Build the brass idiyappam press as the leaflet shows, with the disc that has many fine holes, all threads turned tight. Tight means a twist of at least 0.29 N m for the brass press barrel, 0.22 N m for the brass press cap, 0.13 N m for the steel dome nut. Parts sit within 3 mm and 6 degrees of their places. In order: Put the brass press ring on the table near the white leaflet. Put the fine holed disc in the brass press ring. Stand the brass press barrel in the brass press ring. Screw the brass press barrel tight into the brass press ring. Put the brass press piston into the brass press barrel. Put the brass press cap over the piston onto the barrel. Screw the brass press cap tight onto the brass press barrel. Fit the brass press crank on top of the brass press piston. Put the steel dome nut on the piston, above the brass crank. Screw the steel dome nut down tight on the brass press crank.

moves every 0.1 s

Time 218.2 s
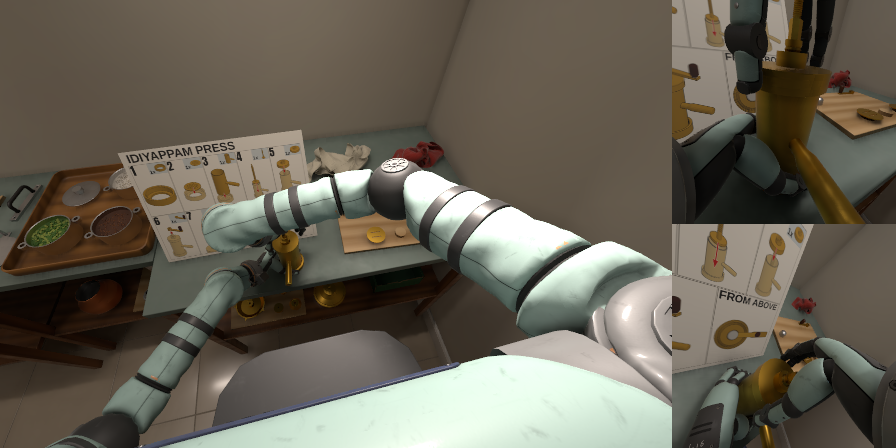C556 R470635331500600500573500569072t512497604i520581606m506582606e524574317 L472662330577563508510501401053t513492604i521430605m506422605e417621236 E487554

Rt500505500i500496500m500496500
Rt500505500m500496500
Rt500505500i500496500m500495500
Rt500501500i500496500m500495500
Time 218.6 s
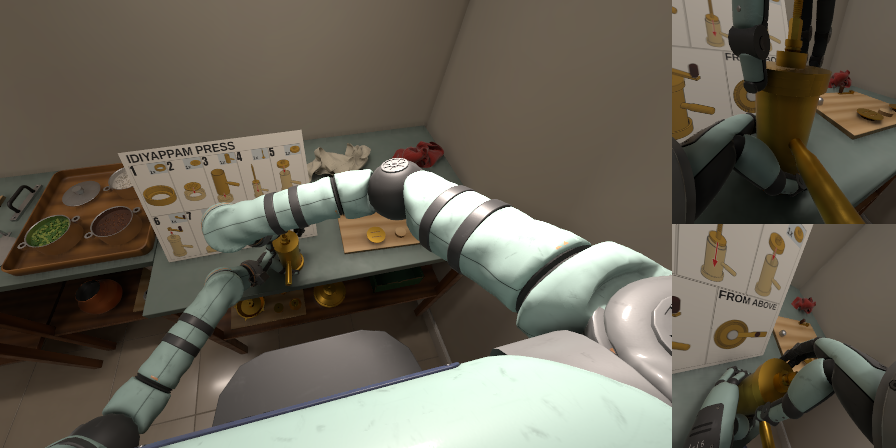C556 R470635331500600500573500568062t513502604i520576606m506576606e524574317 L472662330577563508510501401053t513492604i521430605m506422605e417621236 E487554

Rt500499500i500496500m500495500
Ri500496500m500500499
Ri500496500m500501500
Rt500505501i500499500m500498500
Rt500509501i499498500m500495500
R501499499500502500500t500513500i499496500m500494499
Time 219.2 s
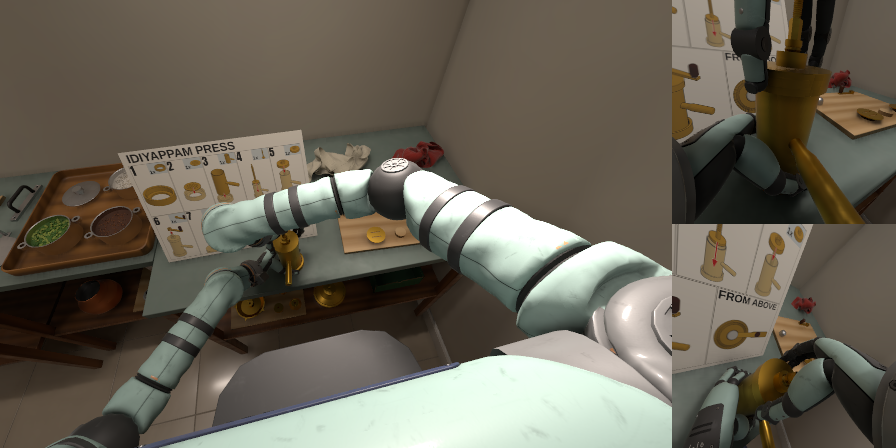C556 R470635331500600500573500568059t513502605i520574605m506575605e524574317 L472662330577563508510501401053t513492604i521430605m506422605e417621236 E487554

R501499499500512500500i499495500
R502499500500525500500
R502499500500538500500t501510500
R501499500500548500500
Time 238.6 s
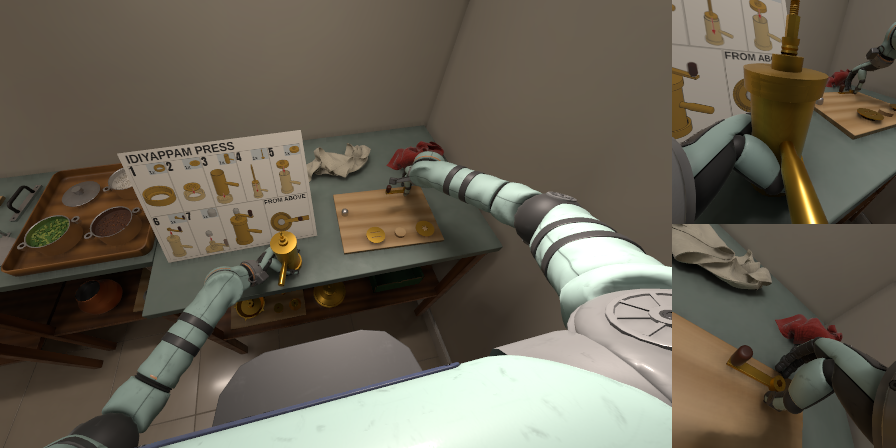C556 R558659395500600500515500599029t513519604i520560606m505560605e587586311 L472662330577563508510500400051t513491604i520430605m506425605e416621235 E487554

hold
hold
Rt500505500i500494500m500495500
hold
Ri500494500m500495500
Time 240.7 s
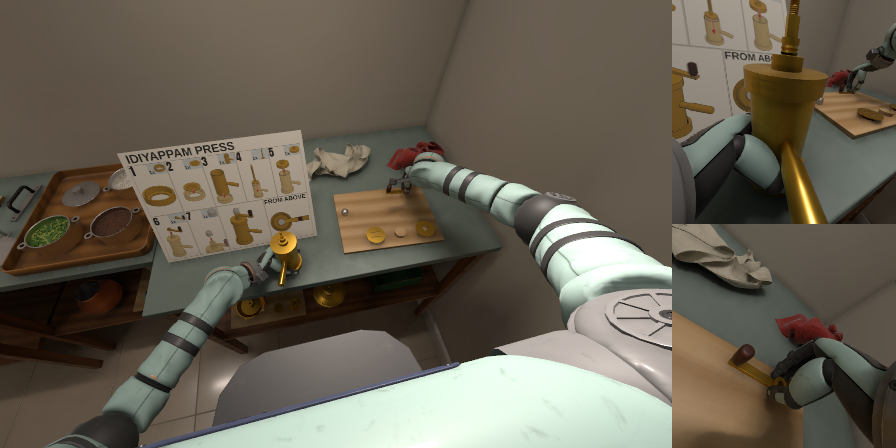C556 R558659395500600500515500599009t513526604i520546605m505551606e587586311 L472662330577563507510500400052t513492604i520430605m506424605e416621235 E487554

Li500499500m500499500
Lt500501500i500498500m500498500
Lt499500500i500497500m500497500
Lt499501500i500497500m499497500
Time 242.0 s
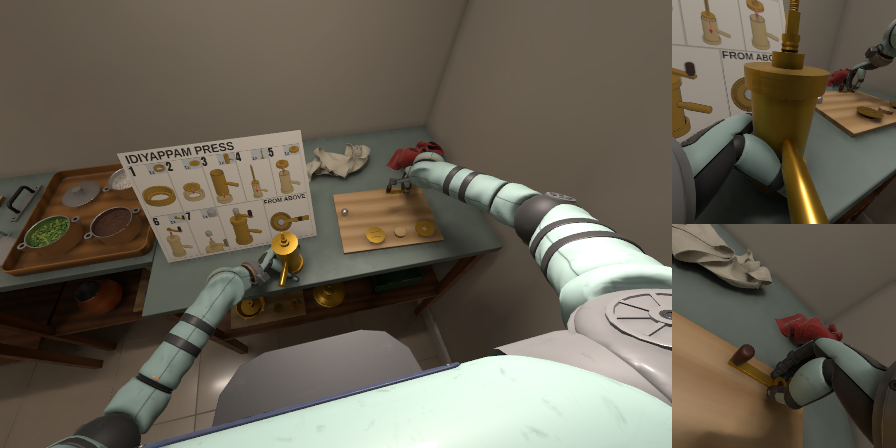C556 R558659395500600500515500599009t513526604i520546605m505551606e586586311 L472662330576564508510501400081t513510603i520412604m506404604e416621235 E487554

Lt501500500i501500500m499508501
Lt500502499m499508501
Lt500504499
Li500499500m498506501
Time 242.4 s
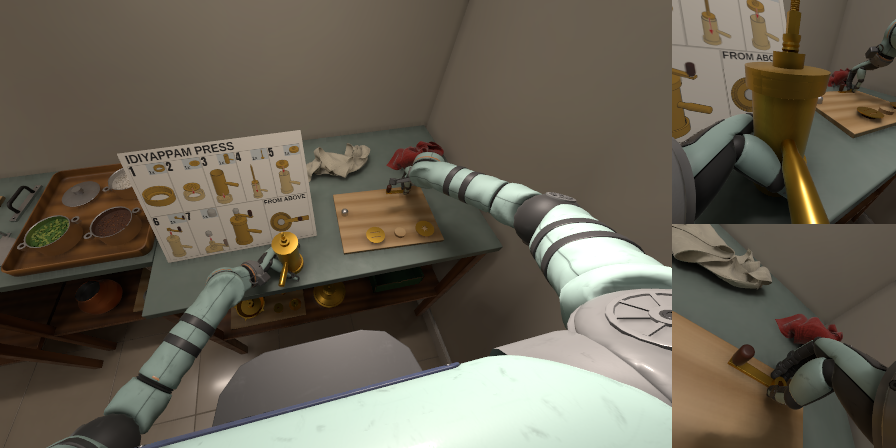C556 R558659395500600500515500599009t513526604i520546605m505551606e586586310 L472662330576564508510501401081t513509604i520412604m507409605e416621235 E487554

Lt500501500
Lm497506501
Lt500499500
L498500498
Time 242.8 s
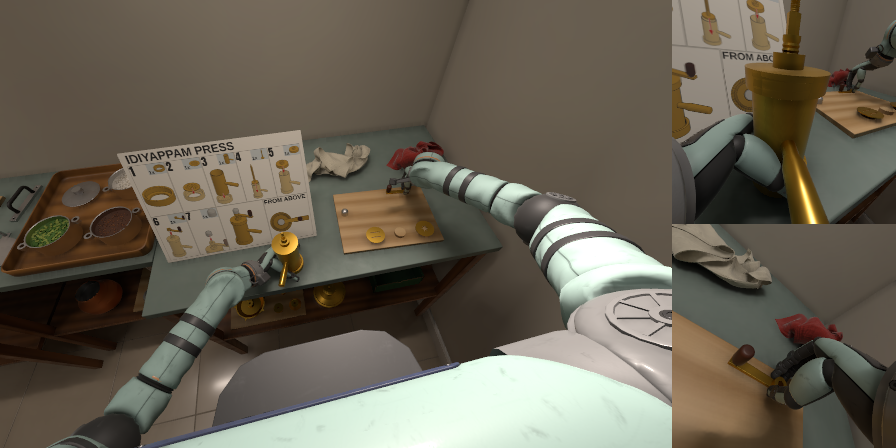C556 R558659395500600500515500599009t513526604i520545605m505551606e586586310 L472662330576564508510501400081t513510603i520411604m506411605e416621235 E487554

L495499498m497505501
L489497497
L481494497m497503501
Rt500511497i499497499m500492496 L477490497500500499500e485495495
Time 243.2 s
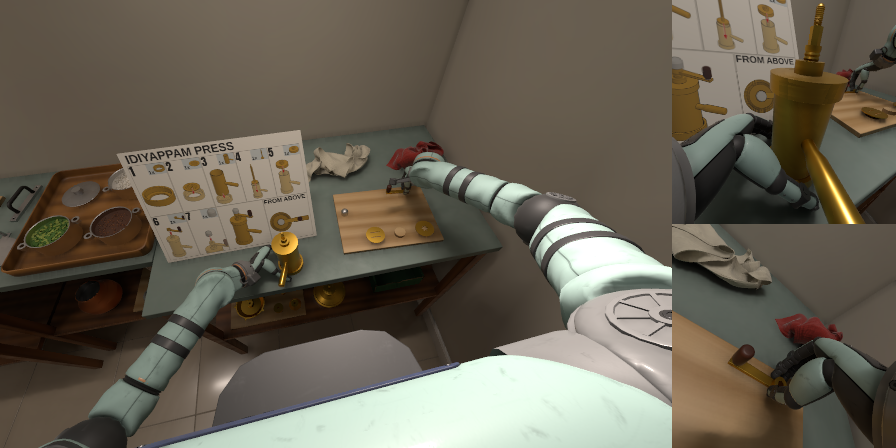C556 R558659395500600500515500599009t513526604i520545605m505551606e586586310 L466661329576564508510500400081t513509603i520412605m504415606e412620234 E487554

L477486497500500497500m500498500
L480479497500500492500m502496499
L484470499502500486500
L488465500502500481500
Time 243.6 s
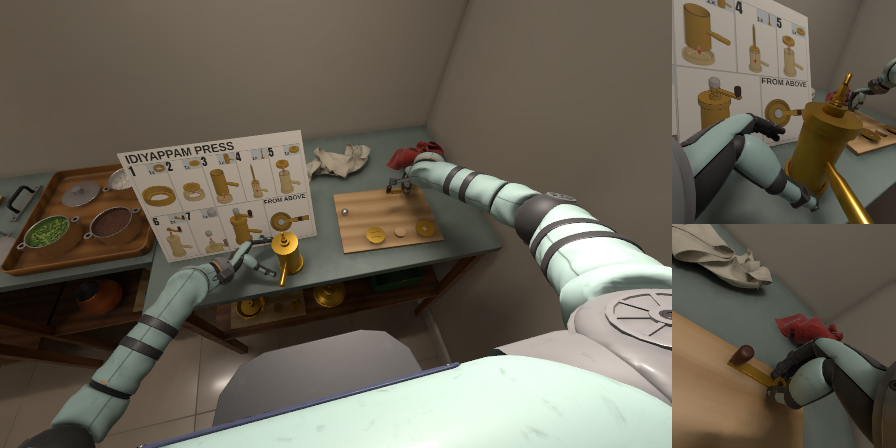C556 R558659395500600500515500599010t513526604i520546605m506551605e586586310 L458650329585552509510500401081t513509603i520412605m505412605e404617232 E487554

L494465500502500479500
Rt500513496 L502471500502500484500
L512480501501500492500
R500498499m499492496 L518487501
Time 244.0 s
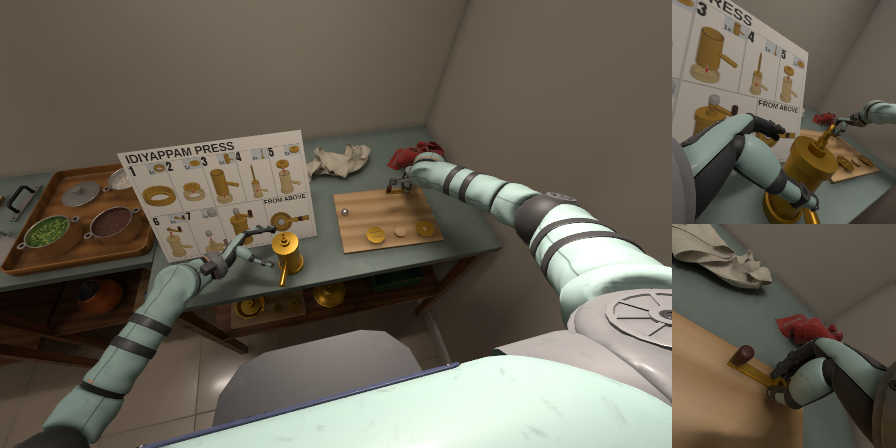C556 R558659395500600500515500599010t513526604i520546605m506551605e587586310 L461639329593535509510500401081t513509603i520412605m505412605e403616232 E487554

Rt500514496i499496499m499491496 L520492501
L517494501
L511496500
L506498499
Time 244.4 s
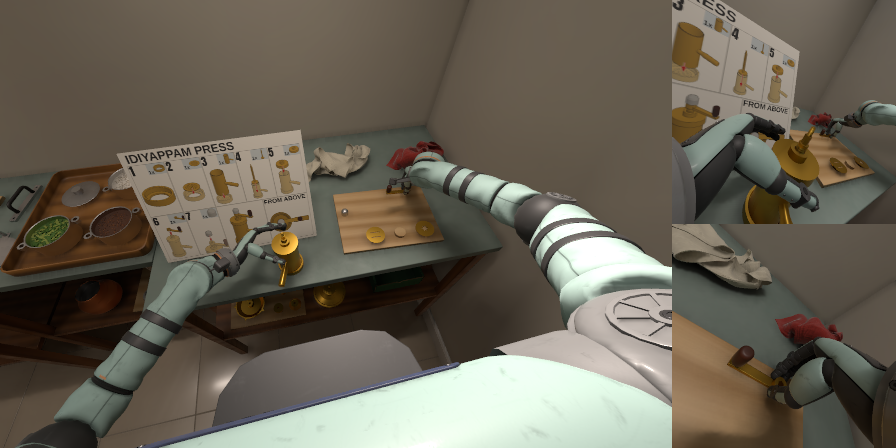C556 R558659395500600500515500599009t513526604i520545605m505551605e586586310 L467637330593535509510500401081t513509603i520412605m505412605e404617233 E487554

Rt501515495 L503498499
hold
Rm499490495
Ri499495498 L499499499
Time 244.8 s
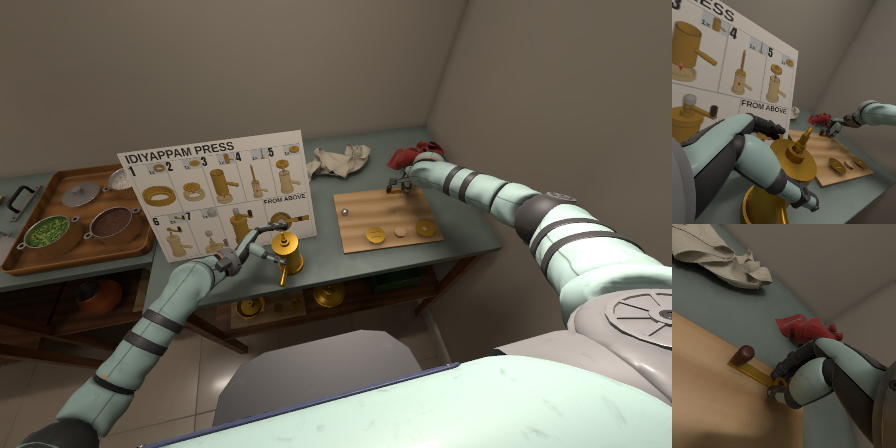C556 R558659395500600500515500599009t513527604i520545605m505551605e586586310 L468637330593534509510500401081t513509603i520412605m505412605e405617234 E487554

Rt501516495
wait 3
L499499499
hold
hold
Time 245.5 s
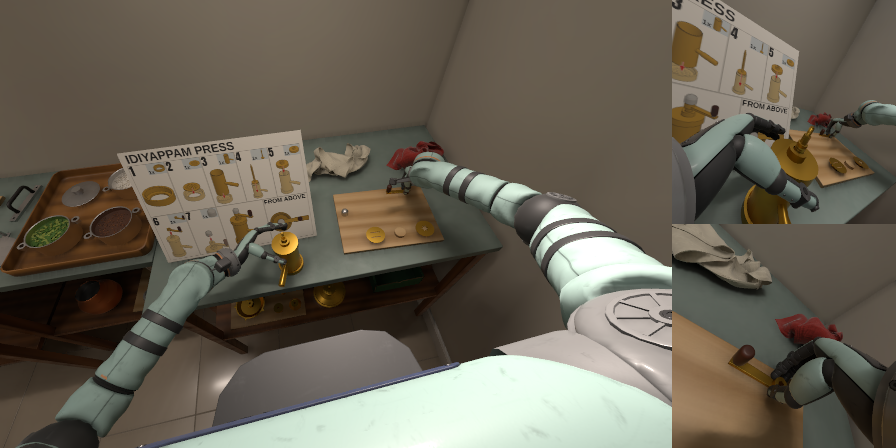C556 R558659395500600500515500599009t513527604i520545605m505551605e586586310 L468637330593535509510500401081t513509603i520412605m505412605e405617234 E487554

hold
Lt500491501i500505501m500505500
hold
Lt500492501i500505500m500505500
Lt500494500i500504500m500505500
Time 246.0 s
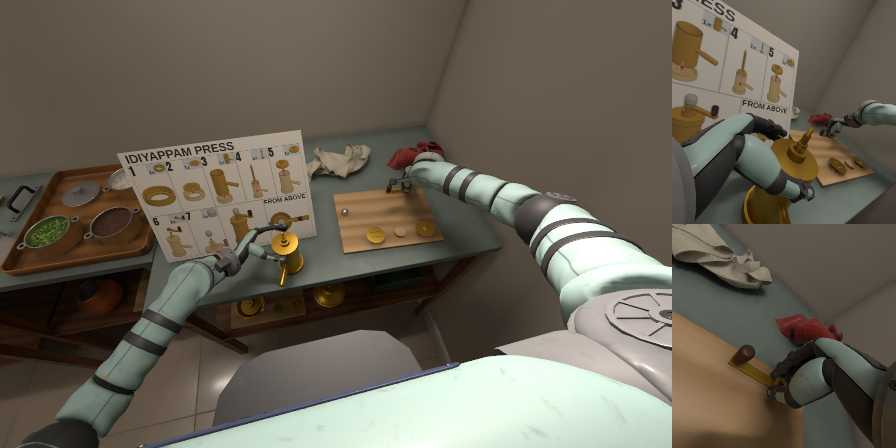C556 R558659395500600500515500599009t513527604i520545605m505551605e586586310 L468637330593535509510500401071t513501604i520418605m505417605e405617234 E487554

Lt500494500i500504500m500505500
Lt500499500i500505500m500505500
L499498499m500505500
Li500504500m500505500
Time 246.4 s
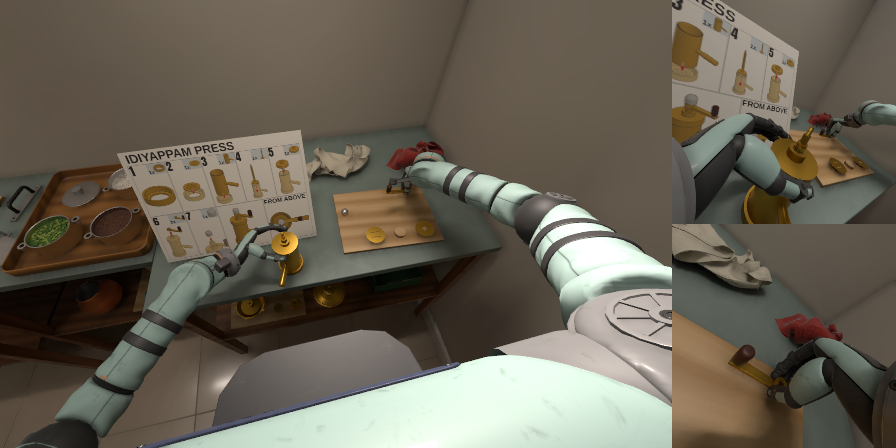C556 R558659395500600500515500599009t513527604i520545605m505551605e586586311 L467637330593535509510500401064t513500604i520423605m505423605e405617234 E487554

Li500505500m500505500
Li500505500m500505500
Li500505500m500505500
Lt500495501i500501500m500501500
Lt500487501i500504500m500504500
Lt500480500i499507500m500507499
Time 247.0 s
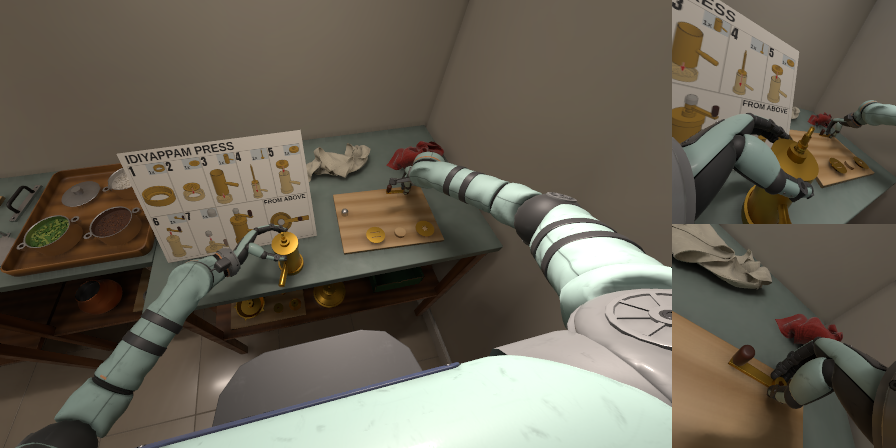C556 R558659395500600500515500599009t513527604i520545605m505551605e586586310 L467637330593535509510500401059t513499605i520427605m505427605e405617233 E487554

L500499499t501480499i499508500m500509499
L500500499i499509500
hold
L500500500
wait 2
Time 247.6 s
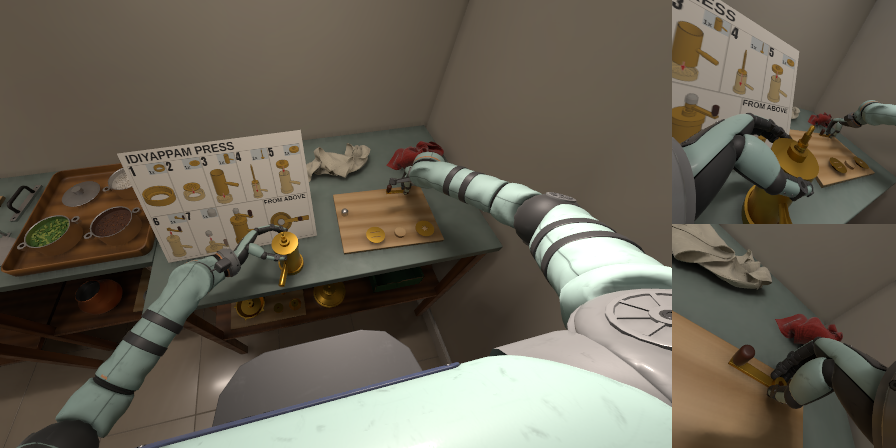C556 R558659395500600500515500599009t513527604i520545605m505551605e586586311 L467637330593534509510500401058t514498605i520427605m505427605e405617234 E487554

R500496499
R499492499
R497483497500497500500
R492474493500492500500 Lt499481500
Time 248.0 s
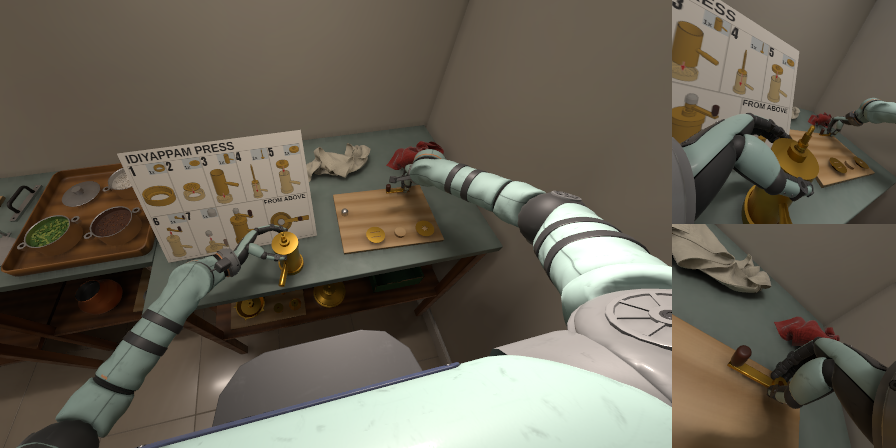C556 R557656394500600500513500599009t513527604i520545605m504551605e589585310 L467637330593534509510500401058t514498604i520427605m505428605e405617234 E487554

R481471485500482500500
R470471477500473500500e521480497
R464474472499466500500
R461478470499462500500
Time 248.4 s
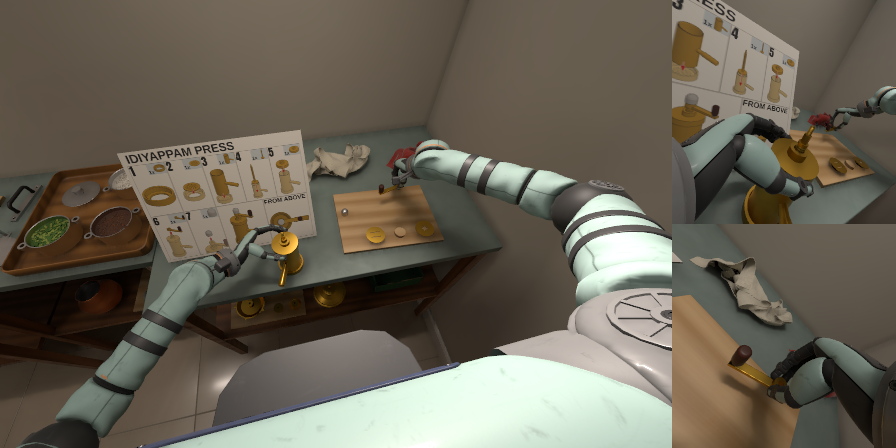C556 R545644386500600500475500597009t513527604i520545605m504551605e597577309 L467637330593534509510500401058t514498605i520427605m505428605e405617234 E487554

R460481469499459501500
R460483469499457501500
R460483469499455501500t500516494i499496498
R460483470499455501500
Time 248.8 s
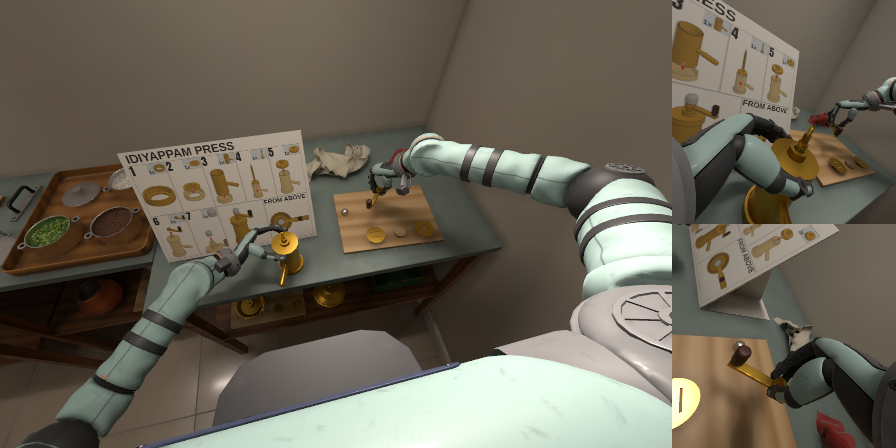C556 R528637372500600500422500562009t513527604i520545605m504551605e598570312 L467637330593534509510500401058t514498605i520427605m505428605e405617234 E487554

R461484471499455501500
R462484471499455500500
R462484471500454500500
R461484471499454501500
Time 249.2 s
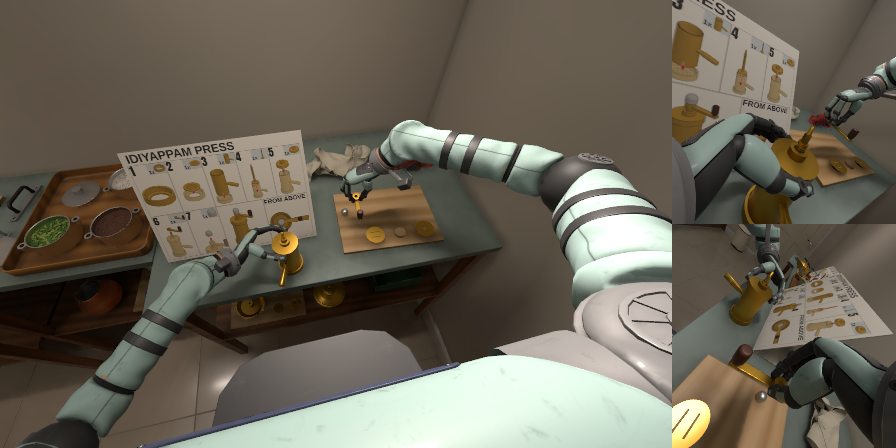C556 R511630360501600500400501499009t513527604i520546605m504551605e588571317 L467637330593534509510500401058t514498605i520427605m505428605e405617234 E487554

R460483470499455501500
R460483470499455500500
R459483469499456500500 Lt498481499
R459482469500457500500
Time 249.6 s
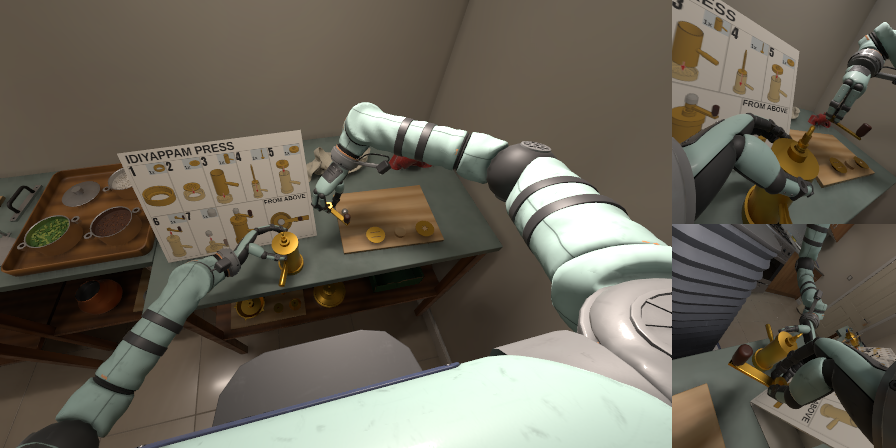C556 R494624347500600500423500436009t513527604i520546605m504551605e569571324 L467637330593534509510500401058t514498605i520427605m505428605e405617234 E487554

R459483469500460500500
R460484469500464500500
R463489471500469500500t499515495m500489495
R468494475500476500500
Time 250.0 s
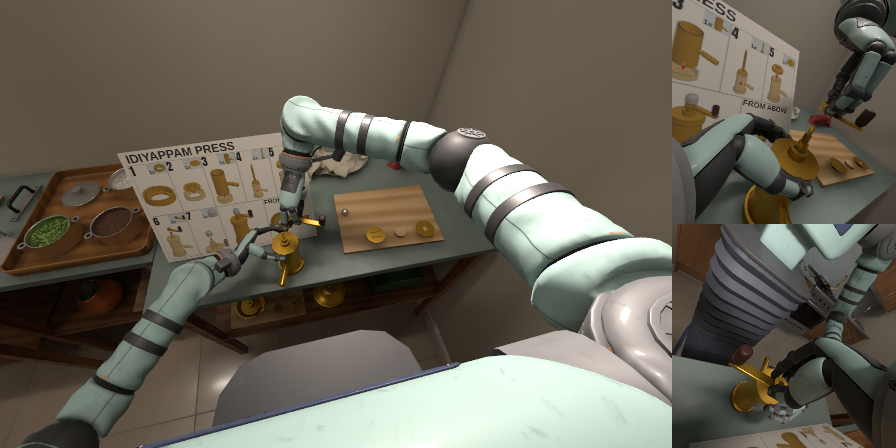C556 R476618334500600500470500405009t513527604i520546605m504551605e545567326 L468637330593534510510500401058t513498605i520427605m505428605e405617234 E487554

R479500483500486500500
R491505491500494500500
R498504496500498500500
hold
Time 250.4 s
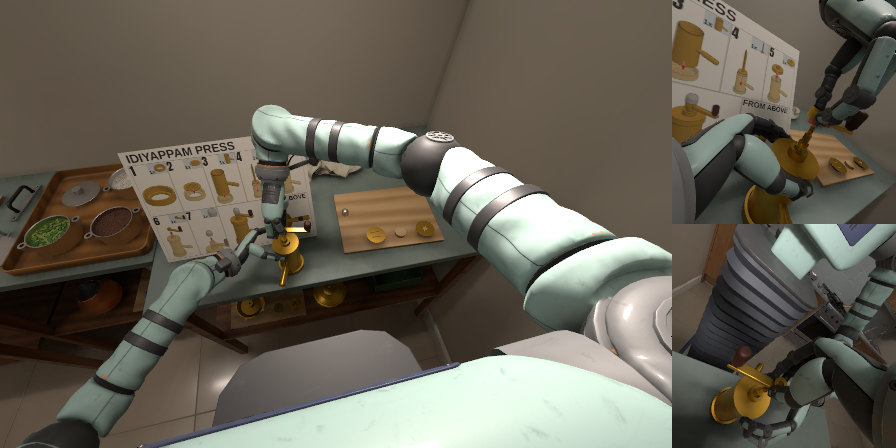C556 R470619329501600500483500401009t512527604i520545605m505551605e536568324 L468637330593534509510500401058t513498605i520427605m505428605e405617234 E487554

hold
hold
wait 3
R502499500
hold
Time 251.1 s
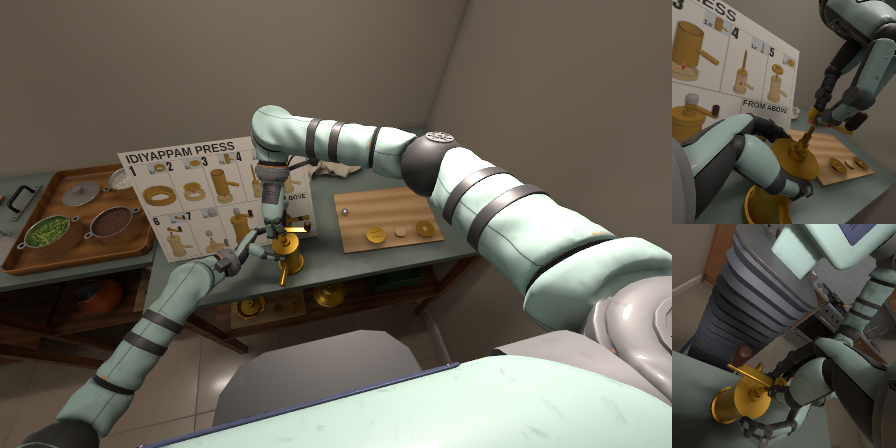C556 R470619329501600500483500401009t512527604i520545605m505551605e536568324 L468637330593534509510500401058t513498605i520427605m505428605e405617234 E487554

hold
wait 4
R501499500499501499500
R501499500498503498500
R501499499497505497500
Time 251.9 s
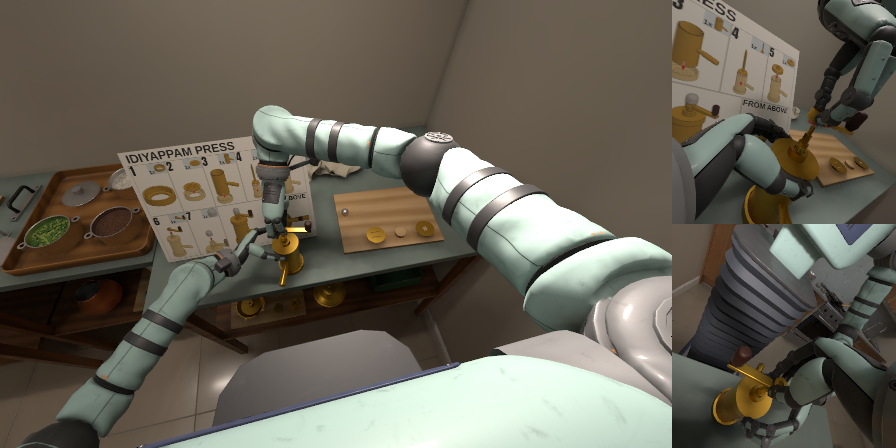C556 R470620330502600498481499402009t512527604i520545605m505551605e536568324 L468637330593534509510500401058t513498605i520427605m505428605e405617234 E487554

R501500499496507496500
R501500499497506496500
R501500499497504497500
hold
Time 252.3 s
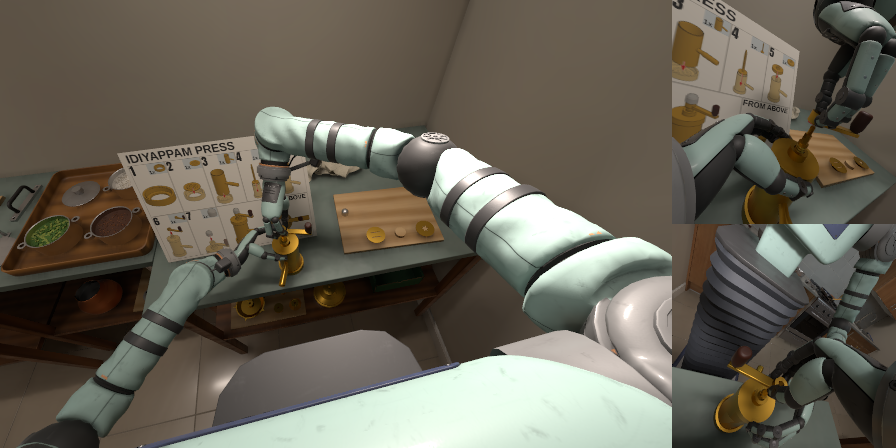C556 R471620329507599493473495404009t512527604i520545605m505551605e534568323 L468637330593534509510500401058t513498605i520427605m505428605e405617234 E487554

R501498500500501500500
hold
hold
R501501499
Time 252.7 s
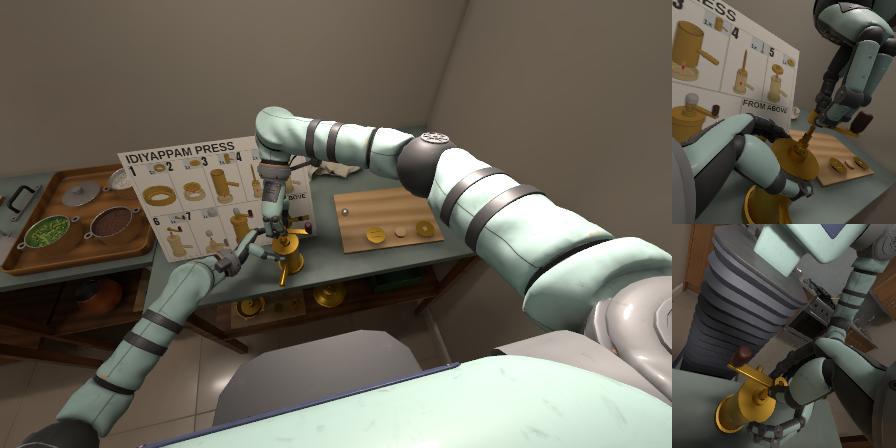C556 R471620329507599492472495404009t512527604i520545605m505551605e535568323 L468637330593534509510500401058t513498605i520427605m505428605e405617234 E487554

R501503499
R501507499t501516495
R501510499
R501508499
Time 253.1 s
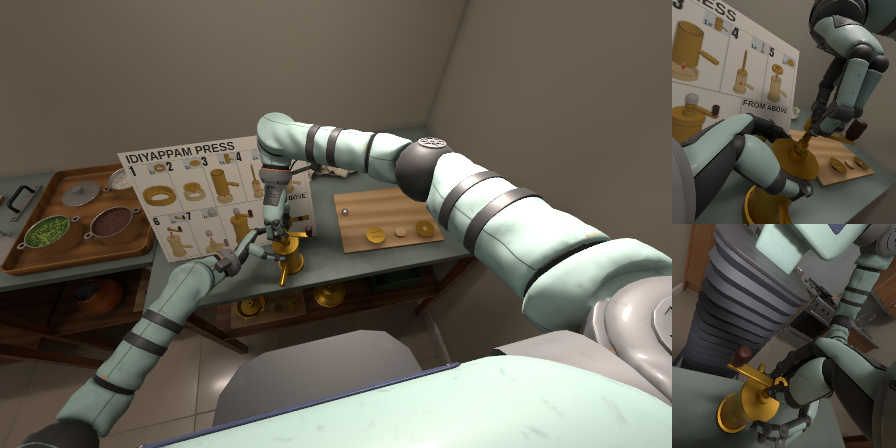C556 R471624329507599492472495404009t512527604i520545605m505551605e534570322 L468637330593534509510500401058t513498605i520427605m505428605e405617234 E487554

R501506499
R501504499
R501502499
hold
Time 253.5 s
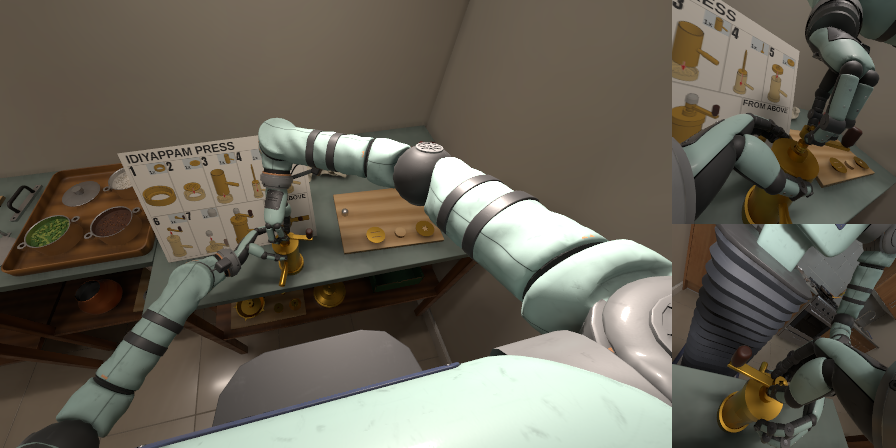C556 R471626329507599492472495404009t512527604i520545605m505551605e534571322 L468637330593534509510500401058t513498605i520427605m505427605e405617234 E487554

hold
Rt500508498i499498500m500494498
Rt500501500i500500501m500499500
Rt500499500i500501500m500501500
Rt500499500i500502499m500502500
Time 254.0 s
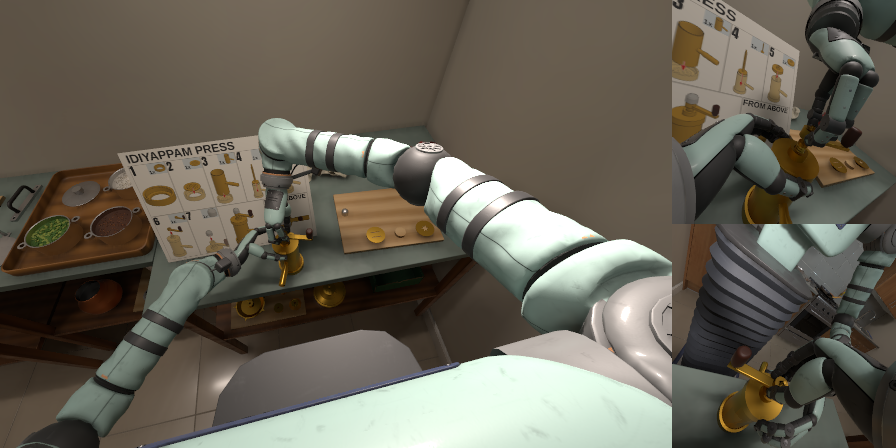C556 R471626329507599492472495404012t512525605i520546605m505552605e534571322 L468637330593534509510500401058t513498605i520427605m505428605e405617234 E487554

Rt500498499i500503499m500502499
Rt500498500i500503500m500503500
Rt500494500i500510500m500507500
Rt500496500m500505500
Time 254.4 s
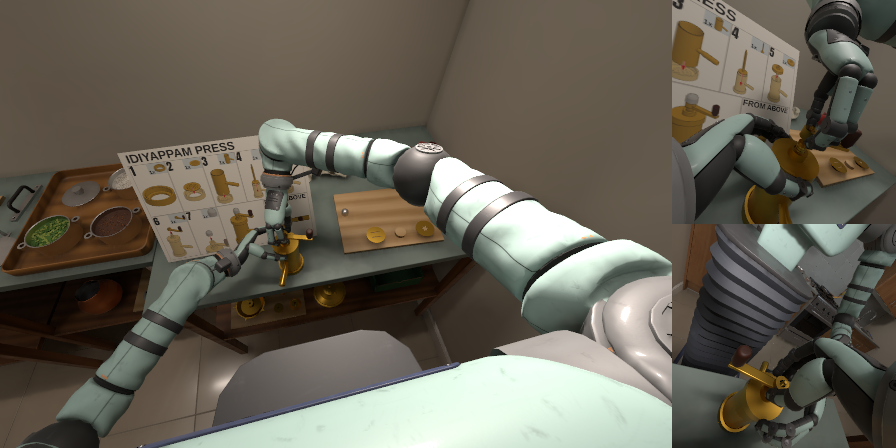C556 R471626329507599492472495404021t512522604i520553605m505558605e534571322 L468637330593534509510500401058t513498605i520427605m505428605e405617234 E487554

Ri500508500m501502500
Rm501500500
R500497500501500501500
R499493501503500503500
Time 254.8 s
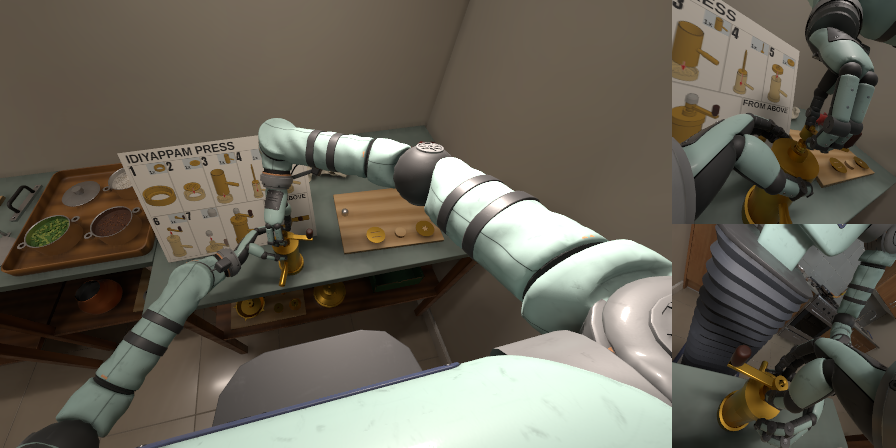C556 R471626330506600494472496404026t512520604i520558605m506559605e534571322 L468637330593534509510500401058t513498605i520427605m505428605e405617234 E487554

R498491501504500504500
R499491501505501505500e510494505
R499492500504501504500e509495504
R500495500502500502500
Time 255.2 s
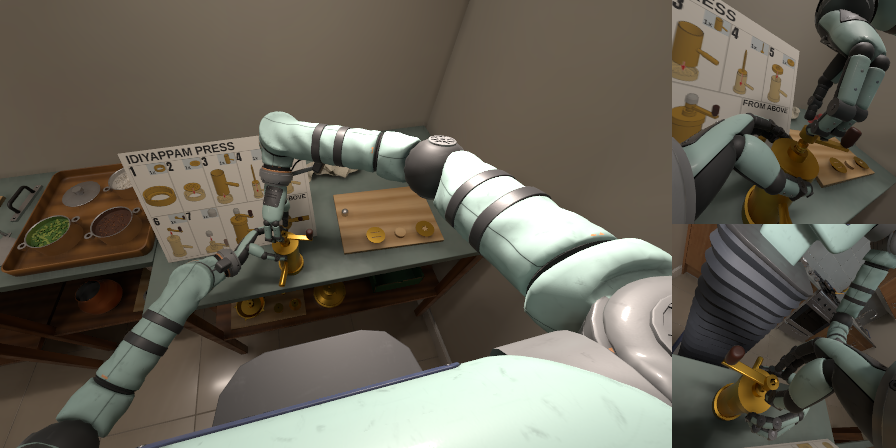C556 R469623330500600500472500404026t512520604i520559605m506559605e538569324 L468638330593534509510500401058t513498605i520427605m505428605e405617234 E487554

hold
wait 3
Rt500505500i500497500m500495500
hold
Ri500497500m500495500
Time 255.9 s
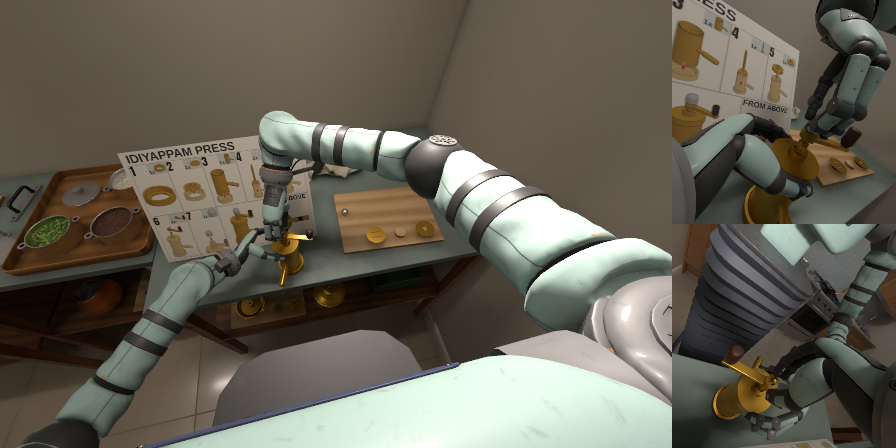C556 R469622330500600500472500404020t512523604i520557605m506555605e538569324 L468637330593534509510500401058t513498605i520427605m505428605e405617234 E487554

Rt500504500i500496500m500495500
Rm500495500
Rt500503500i500496500m500495500
Rt500504500i500496500
